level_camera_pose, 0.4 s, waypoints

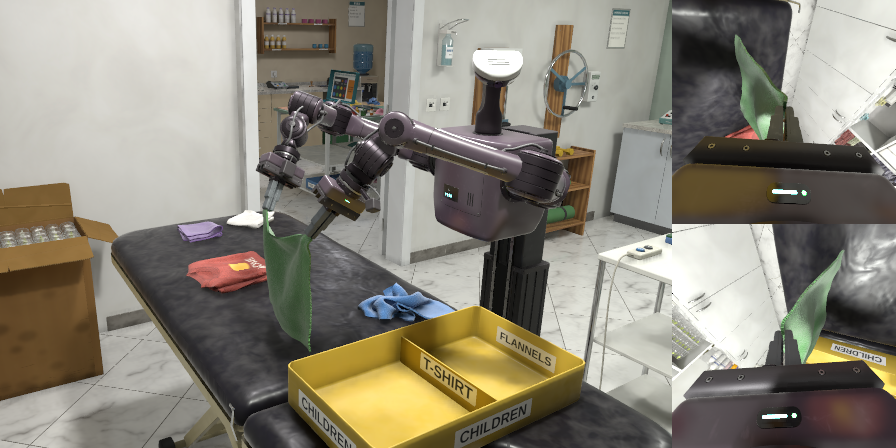R -159 421 1437, -27 79 -55, 77 52 37, 3. L -45 421 1243, -61 79 4, -70 -52 -49, 3. Base. Camera 1576, 0 31 95, 100 -2 0
R460605609473579445577552537003 L489605561439579504430448451003 B500500500

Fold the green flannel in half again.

R460605609473579445577552537000 L489605561439579503430448451000
